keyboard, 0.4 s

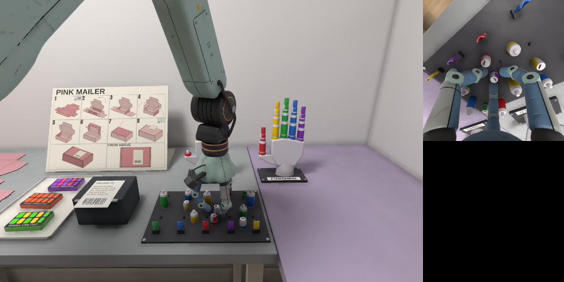R 3 374 519, 1 100 0, -42 0 91, 26, tips 0 -21 147, 18 11 146, -18 10 146. Base. Camera 400, -1 36 93, 100 3 0

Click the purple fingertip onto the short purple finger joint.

> x12 thumb 0 8 0 index -6 -3 0 middle 6 -3 0
